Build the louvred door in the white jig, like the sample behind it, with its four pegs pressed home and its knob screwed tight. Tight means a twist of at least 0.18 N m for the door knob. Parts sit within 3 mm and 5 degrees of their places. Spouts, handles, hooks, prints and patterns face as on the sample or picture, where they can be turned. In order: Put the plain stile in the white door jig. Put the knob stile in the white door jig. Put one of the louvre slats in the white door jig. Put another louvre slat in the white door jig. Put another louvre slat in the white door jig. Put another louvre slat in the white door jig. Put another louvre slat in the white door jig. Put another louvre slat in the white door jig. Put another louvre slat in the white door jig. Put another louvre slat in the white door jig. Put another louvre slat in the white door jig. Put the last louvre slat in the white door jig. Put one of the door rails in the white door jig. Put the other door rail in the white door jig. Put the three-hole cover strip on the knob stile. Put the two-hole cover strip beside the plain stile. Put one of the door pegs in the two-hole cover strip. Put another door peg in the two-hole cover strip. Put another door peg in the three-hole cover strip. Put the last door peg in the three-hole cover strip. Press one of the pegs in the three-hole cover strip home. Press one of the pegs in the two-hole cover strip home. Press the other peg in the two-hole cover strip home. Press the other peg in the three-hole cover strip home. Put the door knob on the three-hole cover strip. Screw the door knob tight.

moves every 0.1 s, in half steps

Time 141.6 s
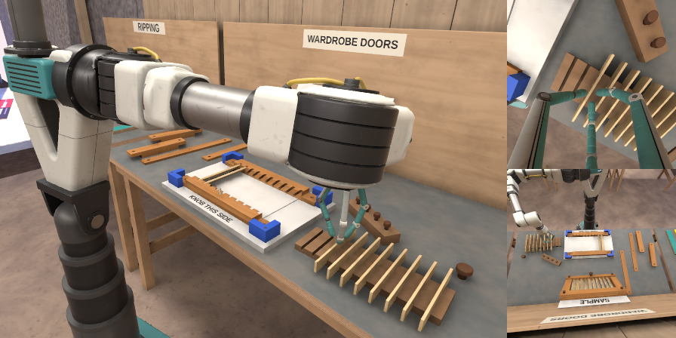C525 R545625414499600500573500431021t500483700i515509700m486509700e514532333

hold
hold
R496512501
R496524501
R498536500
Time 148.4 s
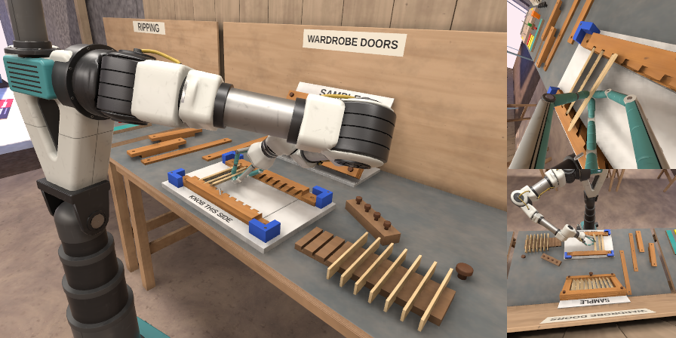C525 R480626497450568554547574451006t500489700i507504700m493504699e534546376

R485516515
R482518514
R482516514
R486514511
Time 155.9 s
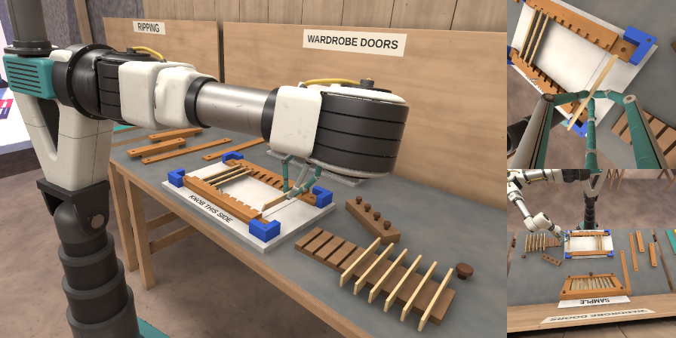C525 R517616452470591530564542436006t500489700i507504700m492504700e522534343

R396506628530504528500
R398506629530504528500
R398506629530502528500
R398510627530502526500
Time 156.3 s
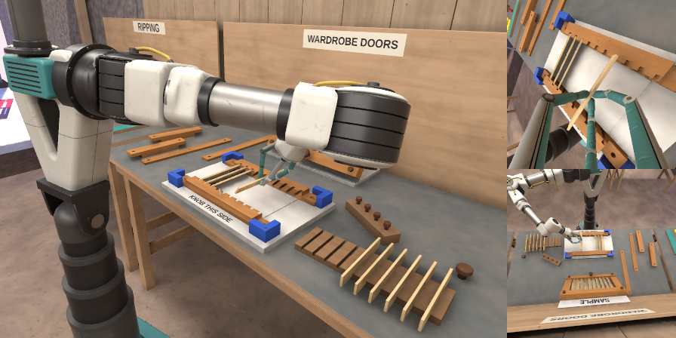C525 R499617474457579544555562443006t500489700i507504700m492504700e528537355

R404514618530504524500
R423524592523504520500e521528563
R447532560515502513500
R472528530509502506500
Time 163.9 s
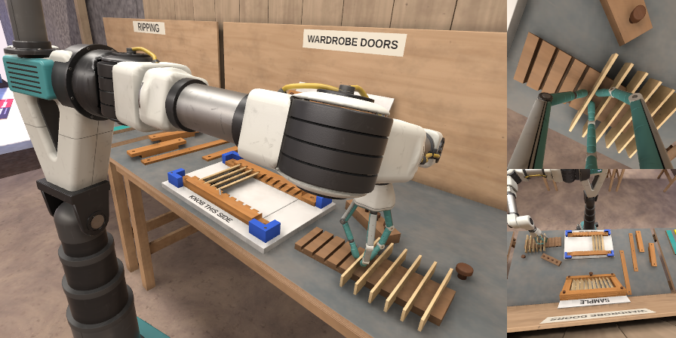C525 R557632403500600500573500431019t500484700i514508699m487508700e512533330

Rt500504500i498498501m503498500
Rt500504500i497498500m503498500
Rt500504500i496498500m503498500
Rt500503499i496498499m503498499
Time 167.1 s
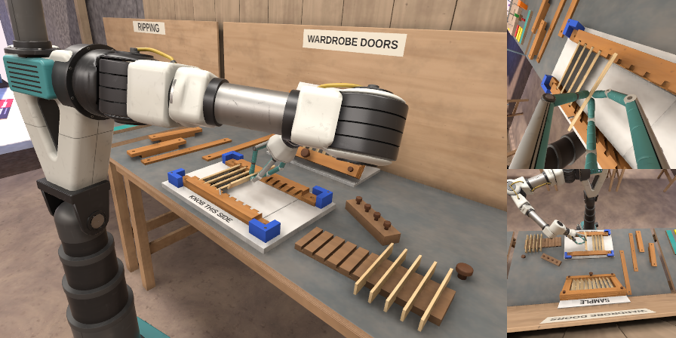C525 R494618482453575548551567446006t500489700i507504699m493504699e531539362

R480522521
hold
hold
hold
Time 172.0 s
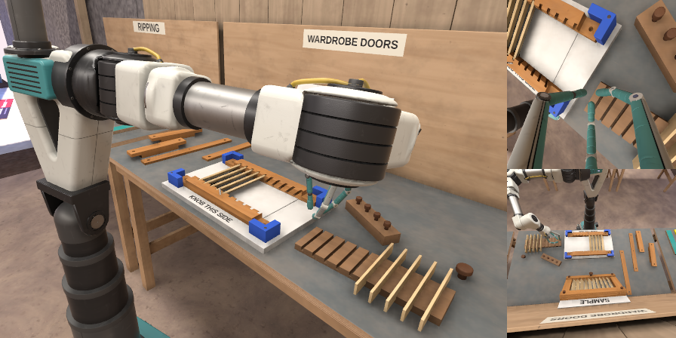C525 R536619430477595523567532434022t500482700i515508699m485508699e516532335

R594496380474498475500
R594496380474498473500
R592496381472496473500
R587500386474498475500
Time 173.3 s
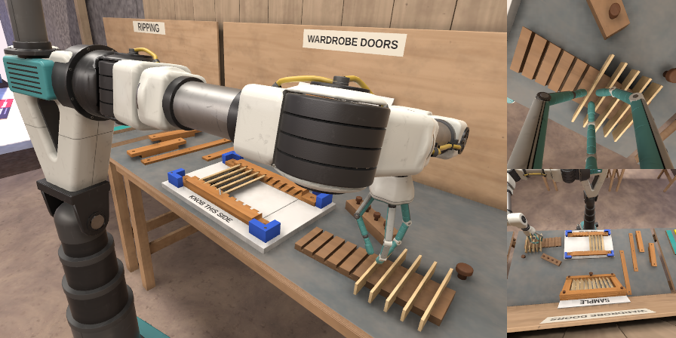C525 R563625397500600499573500432022t500482700i515508699m485508699e510531329

R498524500
R498536500
R498538500
R496526501
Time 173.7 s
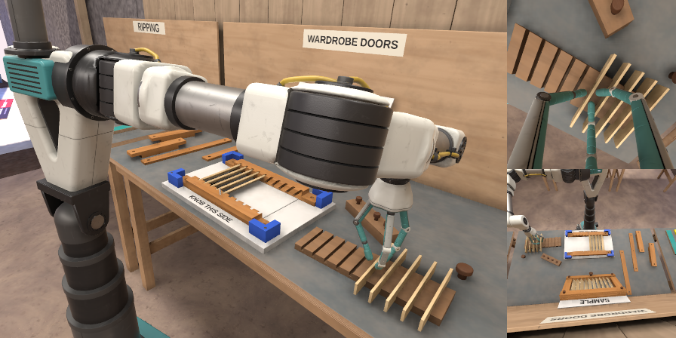C525 R564629397500600499573500432022t500482700i515508699m485508699e511531330

hold
hold
R498498498
hold
hold
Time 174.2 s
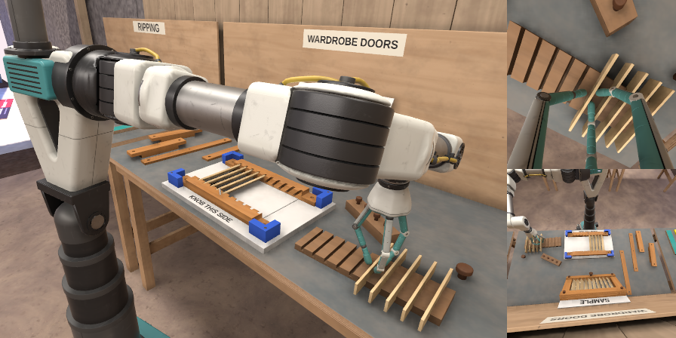C525 R564632397500600499573500432022t500482700i515508699m485508699e512531330

Rt500502501i498499501m502499501
hold
Rt500503501i498499501m502499501
Rt500504500i497498500m503498500
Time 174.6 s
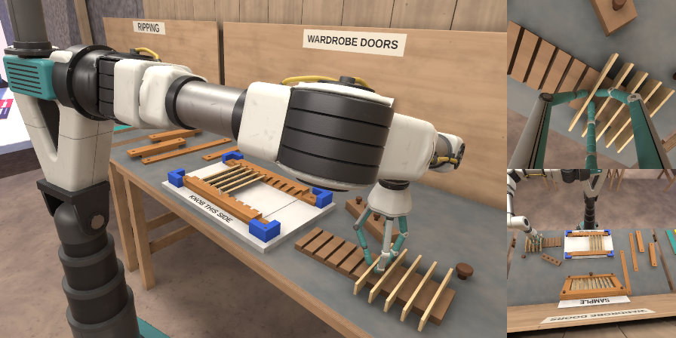C525 R564632397500600499573500432017t500485701i513507700m487507700e512531330

Rt500505499i496498500m504498500
Rt500505499i496498500m504498500
Ri497498499m503498499
Rt500505499i497498499m503498499
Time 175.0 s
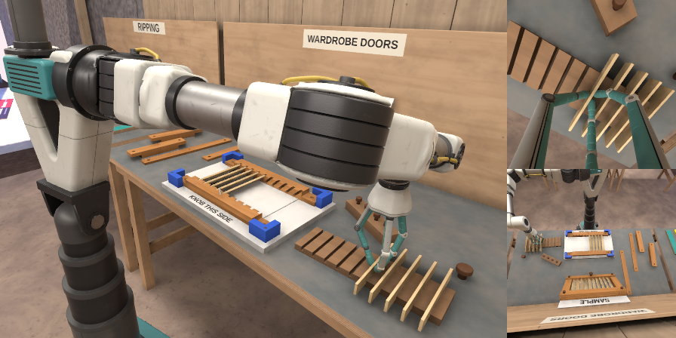C525 R564632397500600499573500432009t500489700i509506700m491505700e512531330

Rt500506498i495497498m504497498
Rt500506498i495496498m505496498
Rt500506498m504495498
Ri498495499
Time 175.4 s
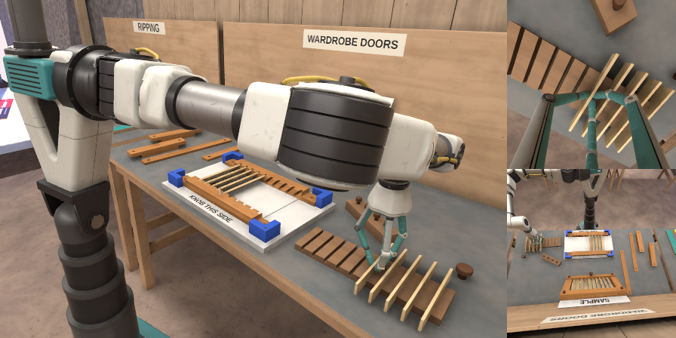C525 R564632397500600499573500432005t500490700i506505699m493505699e512531330

Ri499494499m501494499
hold
R496484501
R496460501
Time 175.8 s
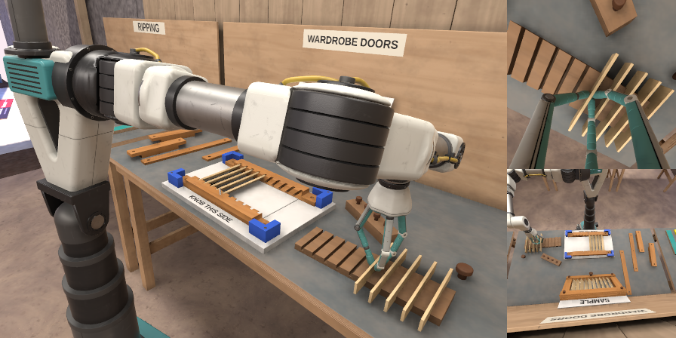C525 R564631397500600499573500432005t500490700i507504699m493504699e512531330

R491430508502502502500
R482404520505502503500e489504488
R461406547510502508500
R435432581515502515500
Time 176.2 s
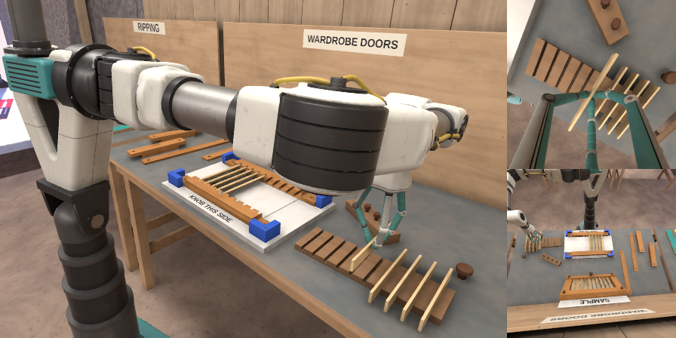C525 R560618402498600503572504431005t500490700i507504699m493504699e510531328

R412466606521502522500
R401488623524502526500
R395498626526502527500
R394502628528502527500e527512529
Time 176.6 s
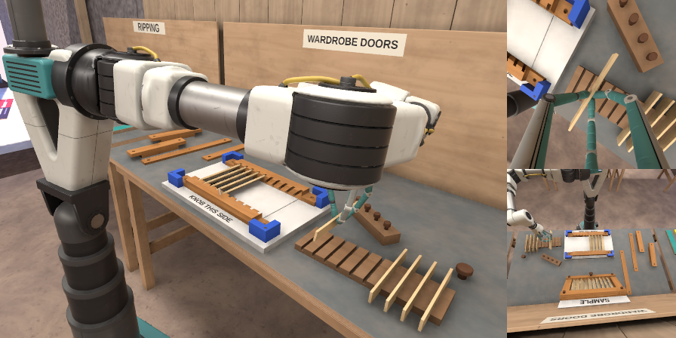C525 R544615422484598516570522432005t500489700i507504699m493504699e513531332

R394502628528502527500e527512531
R394502630528502527500e530512537
R394504628528504527500e531510543
R394506628528504527500e532510544
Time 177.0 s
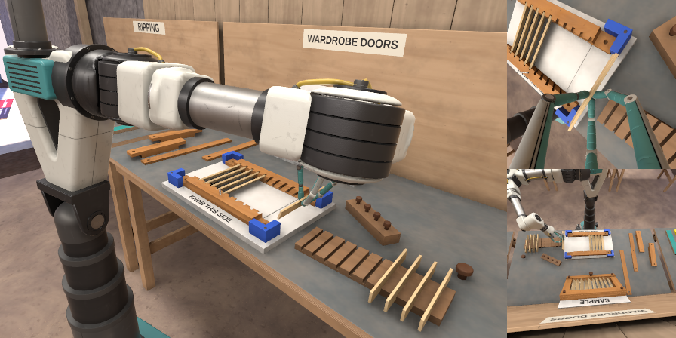C525 R526616444470591530564542436005t500489700i507504699m493504699e518533338

R392504629528504527500e533514550
R394504628528504525500
R394506628528502525500
R397508626530502524500
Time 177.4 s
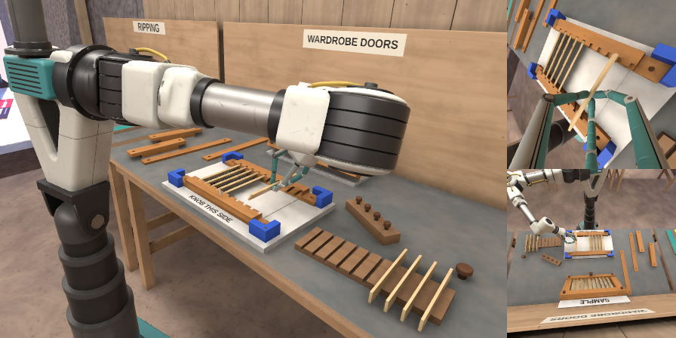C525 R510617463460582542557558441005t500489700i507504699m493504699e524536348

R410516607525502521500
R434530577519502514500
R458532545512502508500
R480522521
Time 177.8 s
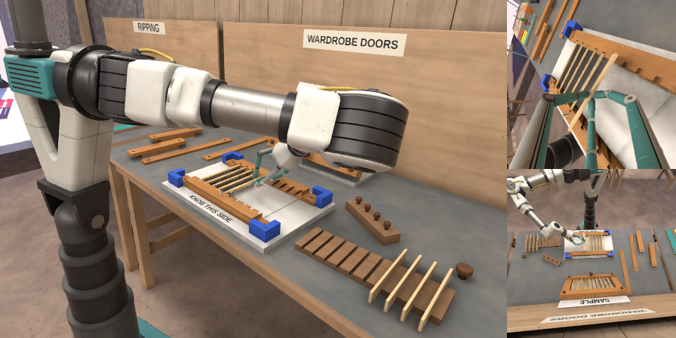C525 R497621479452572551550570448005t500489700i507504699m493504699e529539357

R491508508502502502500
hold
hold
hold
R498502498504498499500
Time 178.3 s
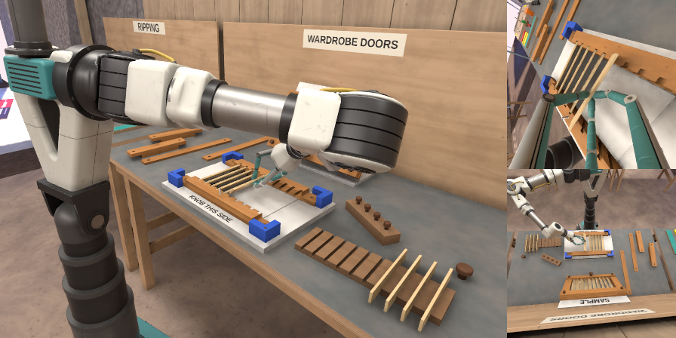C525 R497621479452571552549570448005t500489700i507504699m493504699e529540358

R497506496508498498500
R497510496508498498500
R497508496
R495508497
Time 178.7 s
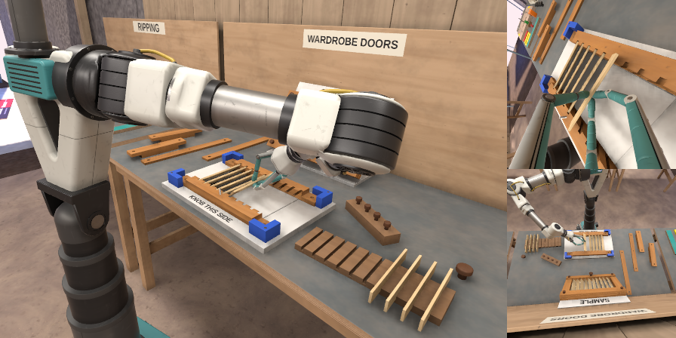C525 R497623479452570554550572451005t500489700i507504699m493504699e529540357

hold
R496504499
R496502499498500500500
R496502499496500503500
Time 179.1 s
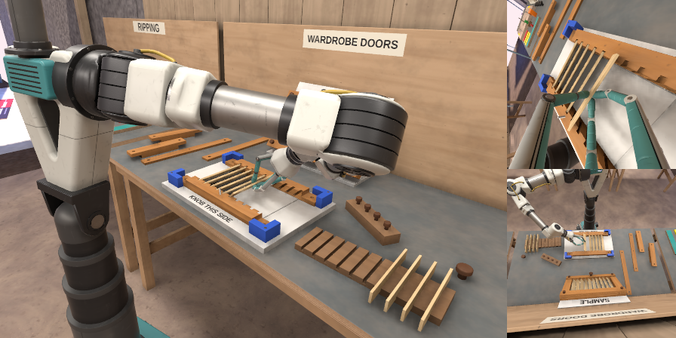C525 R497624479452569554550572452005t500489700i507504699m493504699e529540357

R496502501
hold
R496502503498500502500
R495504505
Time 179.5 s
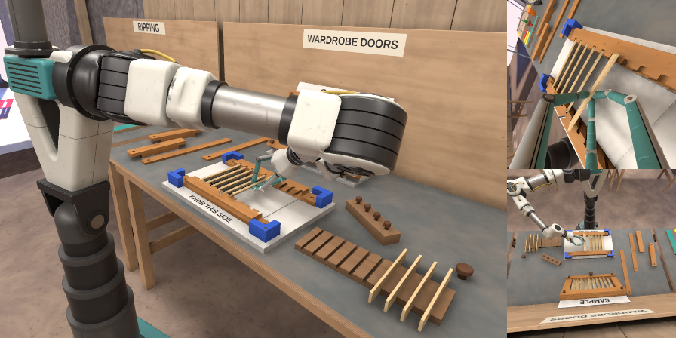C525 R496625479451570553549572450005t500489700i507504699m493504699e529541358

R491506508
R488510511
R486514513e508500519
R483516516e508500521
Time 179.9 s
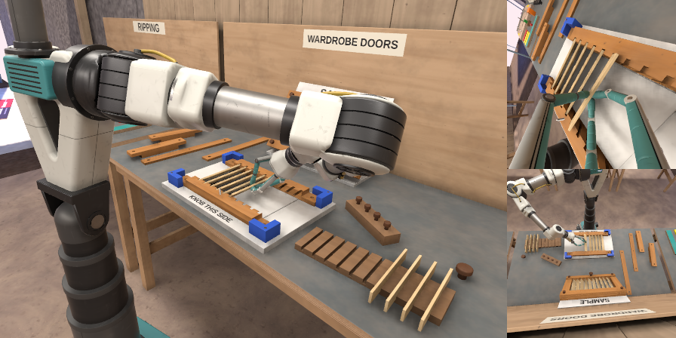C525 R495627481451569552548572450005t500489700i507504699m493504699e530541360

R483516516e507506523
R484516513
R486514509
R489510506
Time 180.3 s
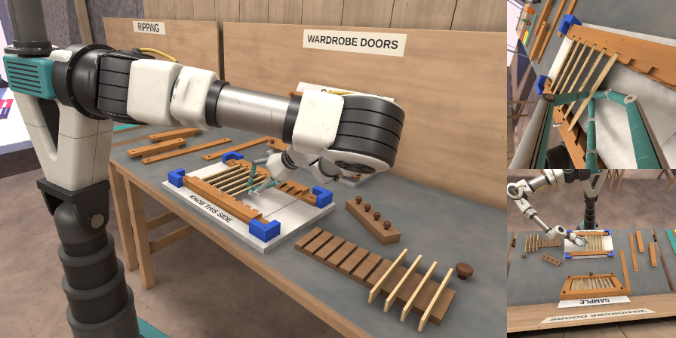C525 R493629483451569552548572450005t500489700i507504699m493504699e531542363

R493504506
hold
hold
hold
Rt500501500i501500500m499500500
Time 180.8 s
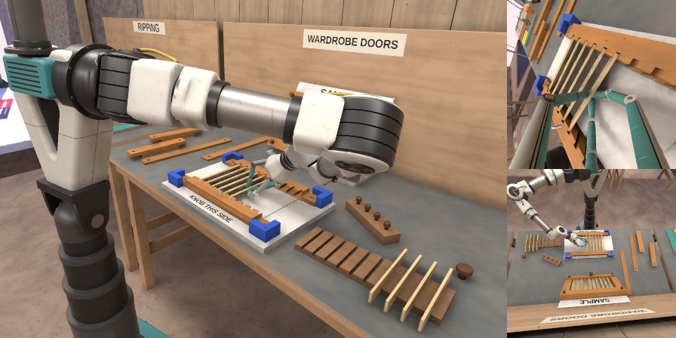C525 R492630484451569553548572450005t500489700i507504699m493504699e531543364

R498496498t500501500i500500501m500500501
R501492496t500499500i501500500m499500500
R506482491t500499500i502500500m498500500
R515462483t500498499i502501499m497501499
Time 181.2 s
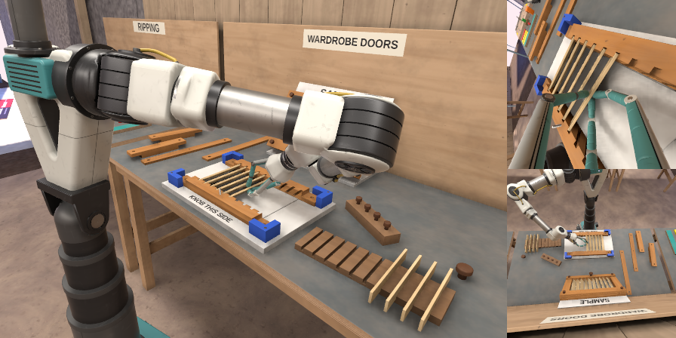C525 R493630483451569552548572450008t500487701i508505700m492505700e531542364

R523444471t500497500i503501500
R539436451495498495500t500495500i506503500m495503500
R555440429487498488500t500496500m495502500
R573456407482498483500t500498499
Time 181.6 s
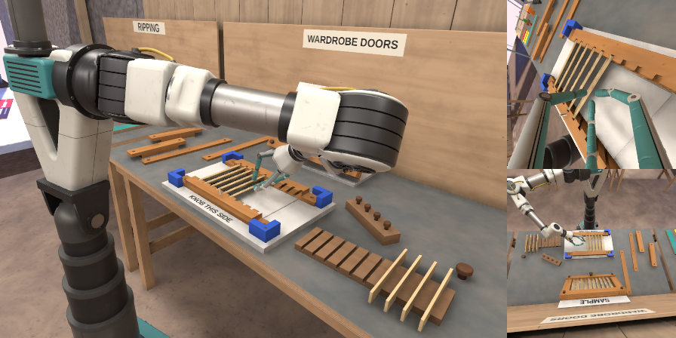C525 R499621476452572551550570449019t500483700i513508700m487508699e528539356

R585474390477498480500t500500499
R594488380475498479500
R596492380475498479500
R595494378475498477500e468488445
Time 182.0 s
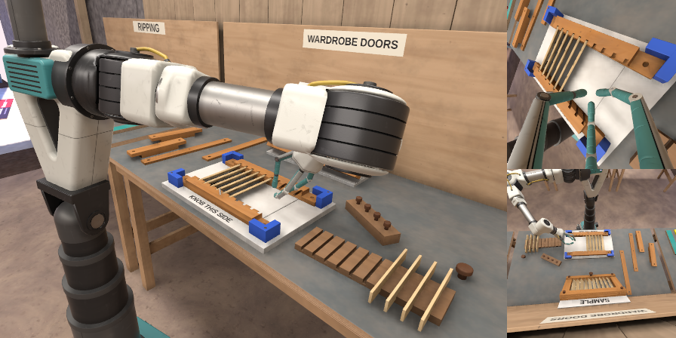C525 R515619458461582541558557442021t500483699i514509700m485508699e522535344

R595494378475496477500e470494453
R595494378475496477500
R596494380475498477500
R595494378475498477500
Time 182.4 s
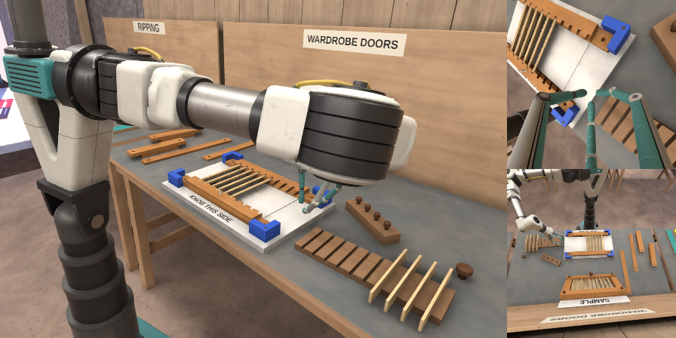C525 R531619437471591529565541436021t500483699i514509700m485508699e517533336

R596494380475498477500
R595494378475498477500e478496474
R593496378475498477500
R594494380475498477500
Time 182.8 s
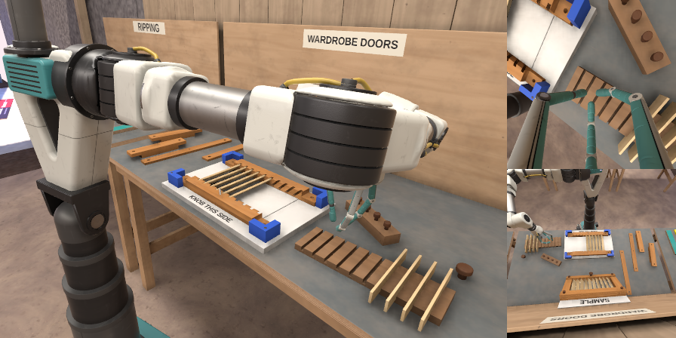C525 R546619420482597518570525433021t500483699i514509700m485508699e513532331

R594496380475498477500
R589500386477498476500
R578508396479498478500
R555522423484498483500e495502495
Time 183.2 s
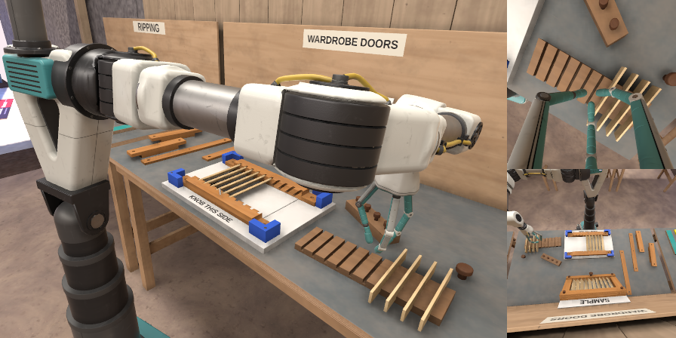C525 R565620398496600504573506431021t500483699i514509700m485508699e510530328

R533534454
R514530481
hold
hold
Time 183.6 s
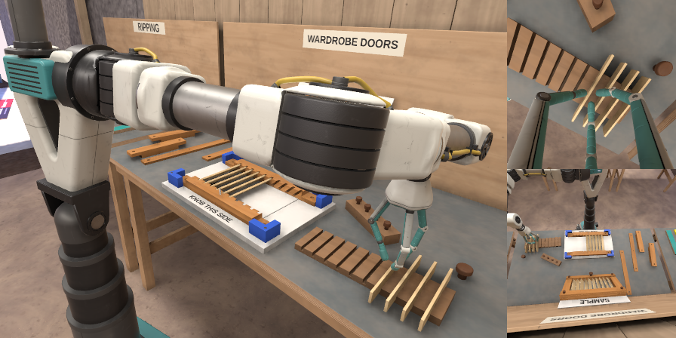C525 R570625392500600500573500432021t500483699i514509700m485508699e510531328

hold
hold
R496510501
R496524501
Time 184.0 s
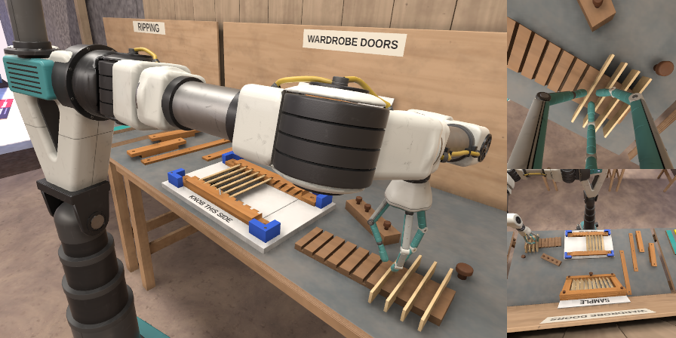C525 R569626392500600500573500432021t500483699i514509700m485508699e510531328

R496536503
R498538502
R498526500
hold
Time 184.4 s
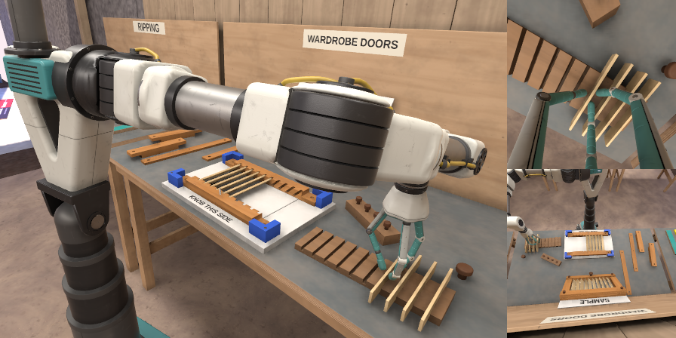C525 R570632392500600499573500432021t500483699i514509700m485508699e511531329

hold
R496498501
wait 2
Rt500502501i498498501m503499501
hold
Rt500502501i497498501
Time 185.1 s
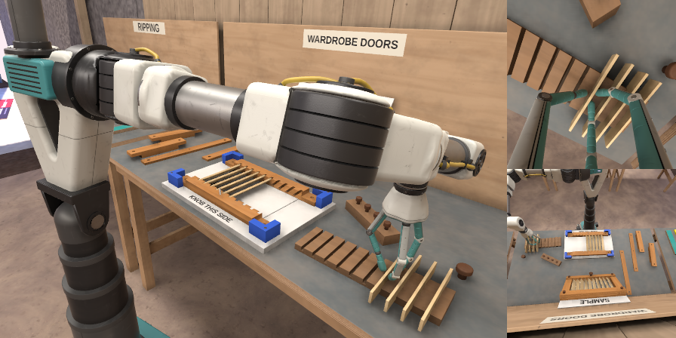C525 R570632392500600500573500432019t500484700i514508700m486508700e511531330

Rt500504500i496498500m504498500
Rt500504500i495498499
Rt500505499i496498499m504498499
Rt500504499
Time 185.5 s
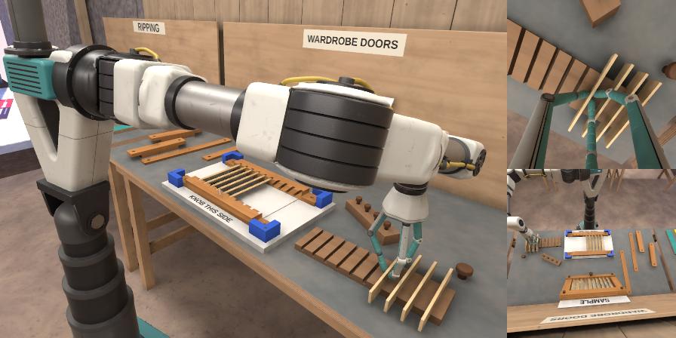C525 R569632392500600500573500432009t500488700i509506700m491506700e511531330

Rt500505499i498498499
Rt500505499i498497499m502497500
Rt500506498i497496498m503496499
Ri497495498m503495499
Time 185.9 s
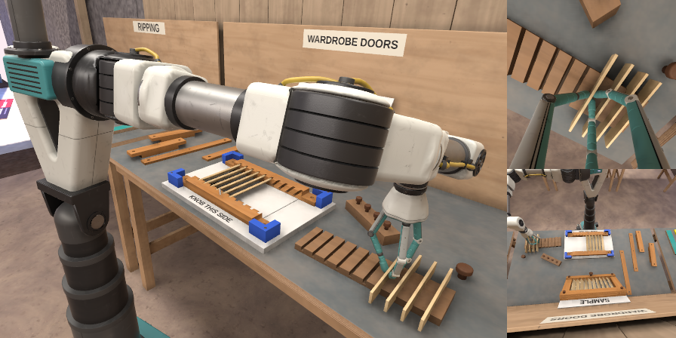C525 R569632392500600500573500432007t500490700i508506700m492506700e511531330

Rt500506498i497494498m502494498
Rm503494498
hold
R498484498
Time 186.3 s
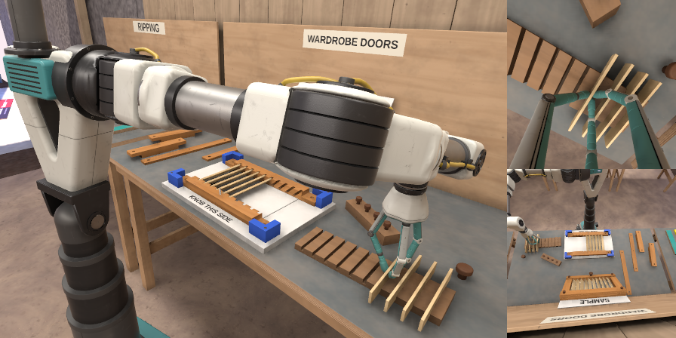C525 R570632392500600500573500432006t500490700i508505699m493505700e511531330

R498460498
R491430508502502502500
R480404521505502503500
R459406547510502510500e497506496
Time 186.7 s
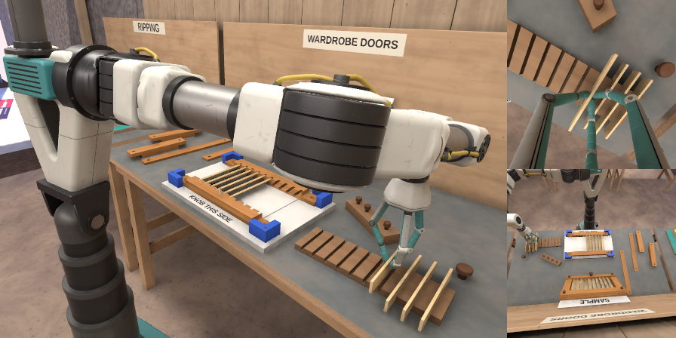C525 R569623393500600501573501431006t500490700i508505699m493505700e510530328

R433432579516502517500
R414464606521502522500
R401488623524502526500
R396498628526502527500
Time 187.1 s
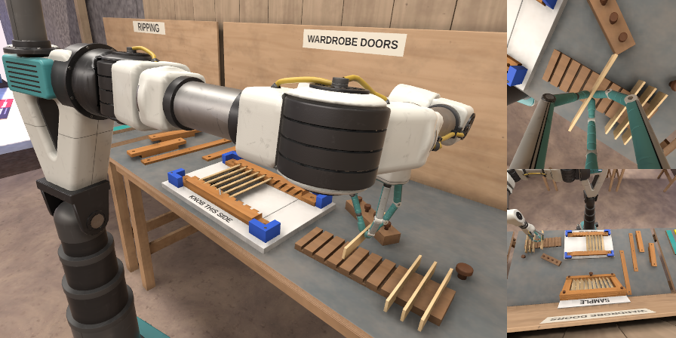C525 R558615406491599509571513431006t500490700i508505699m493505700e511531329

R394502628528502529500
R394504628528504529500e527514531
R394504628528504529500
R394504628528504527500
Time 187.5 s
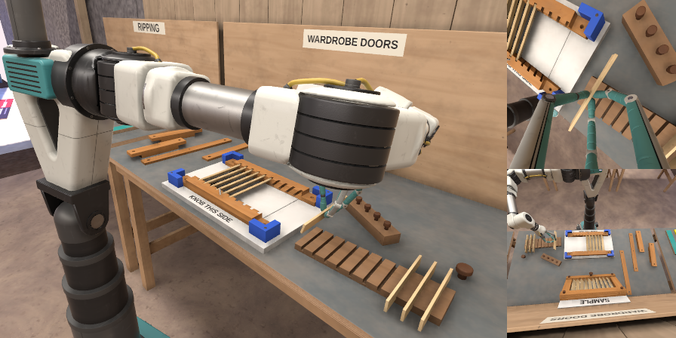C525 R538616430474593525566536434006t500490700i508505699m493505700e515532334

R394504628528502527500
R392506629528504527500
R394506628530504526500
R393508626530504526500
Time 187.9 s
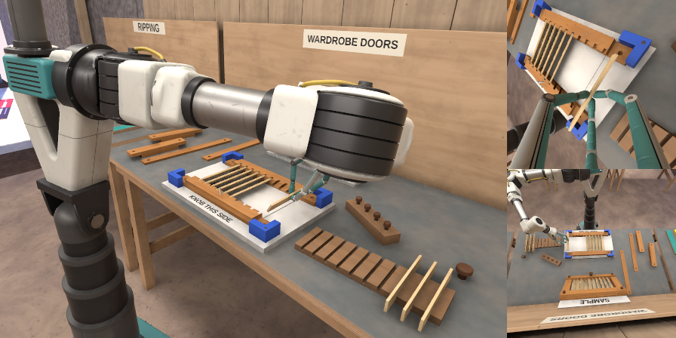C525 R520616452461584539558555440006t500490700i508505699m493505700e521534342

R397508624530504526500
R410516607525502521500
R434528577518502517500
R458532545510502510500
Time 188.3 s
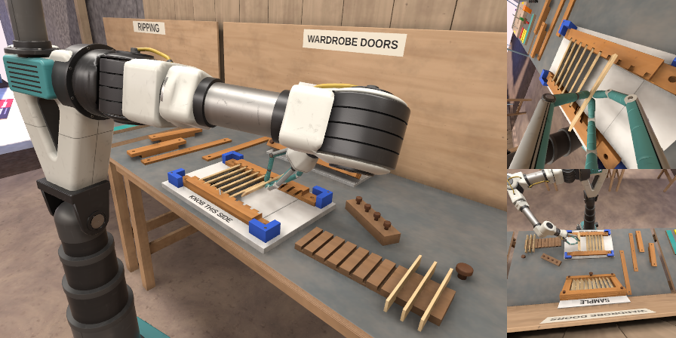C525 R506618470452573549550569447006t500490700i508505699m493505700e526537351

hold
hold
hold
hold
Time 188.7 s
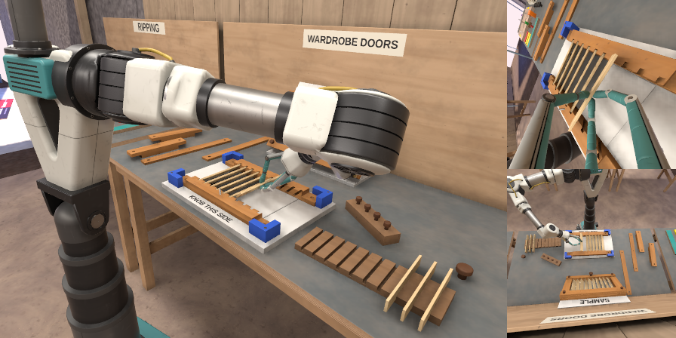C525 R502621474450569552547572449006t500490700i508505699m493505700e527538353

hold
R496502501504500497500
R498506500507500496500
R498508500507498496500
R498508498505498497500
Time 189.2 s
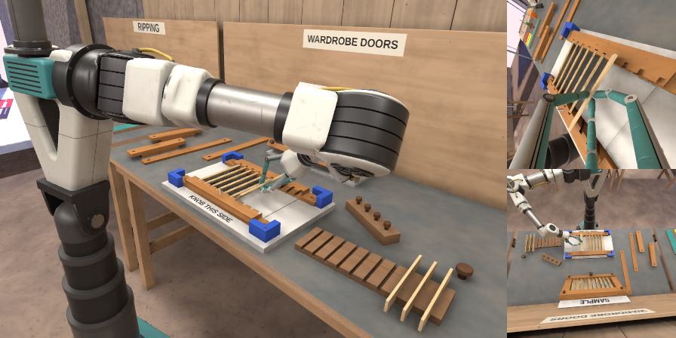C525 R502622474451569554548573451006t500490700i508505699m493505700e527538353

R496506499
R493504497
R493502497498502500500
R496502499
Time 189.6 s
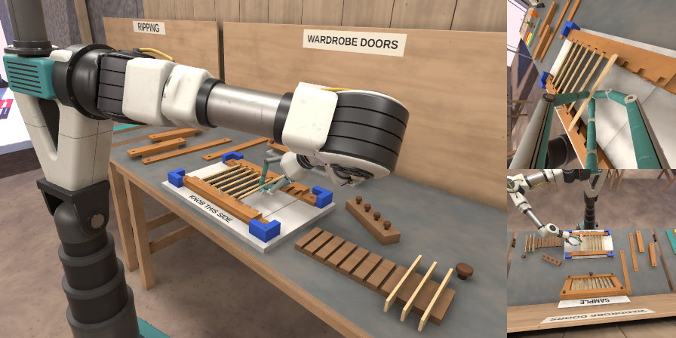C525 R502624474451568554549573452006t500490700i508505699m493505700e527538353

R496502501496502503500
R498502500496500503500
R498502502
R496502503498498502500
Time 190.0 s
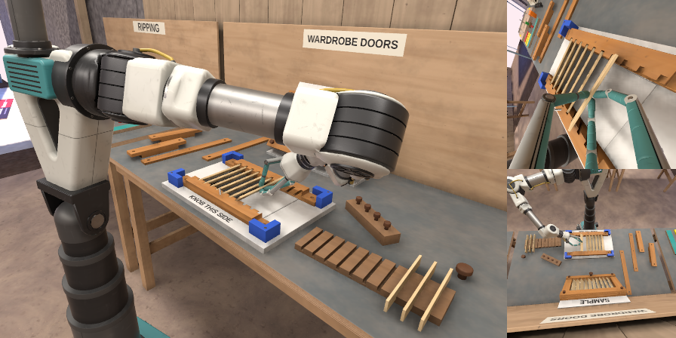C525 R502624474451569553547573450006t500490700i508505699m493505700e527539353

R493504506
R491506508
R488510511
R486514513
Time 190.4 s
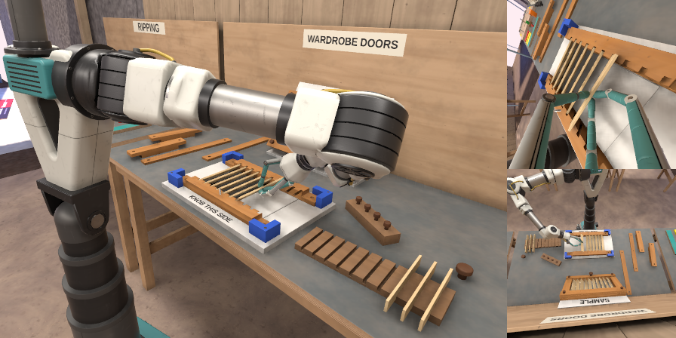C525 R501626475450568553547573451006t500490700i508505699m493505700e528540355

R484516513
R485516515
R484514513
R486512511
